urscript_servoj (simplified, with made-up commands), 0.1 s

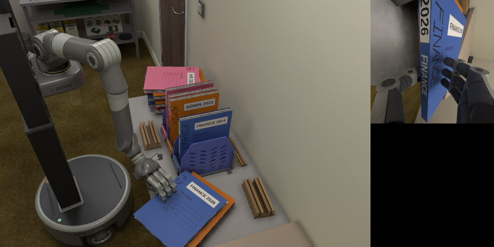R joints 67 71 -2 105 18 -58 18, 292 -631 63, 26 -77 -58, 19 -55 81, 49, tips 0 -37 176, 30 35 178, 0 35 179, -30 35 179. Torso joints 864. Base. Camera -14 -1356 1181, 36 65 -67, 88 -48 1
servoj([1.1686, 1.2334, -0.0389, 1.8324, 0.3086, -1.0177, 0.3162])
rq_move(173)
set_thumb([0.000, -0.037, 0.176])
set_index([0.030, 0.035, 0.178])
set_middle([0.000, 0.035, 0.179])
set_ring([-0.030, 0.035, 0.179])
set_torso([0.864])
set_base([0.000, 0.000, 0.0000])

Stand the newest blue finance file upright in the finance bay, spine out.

servoj([1.1681, 1.2331, -0.0391, 1.8338, 0.3093, -1.0186, 0.3160])
rq_move(184)
set_thumb([0.000, -0.033, 0.176])
set_index([0.030, 0.031, 0.178])
set_middle([0.000, 0.030, 0.179])
set_ring([-0.030, 0.030, 0.179])
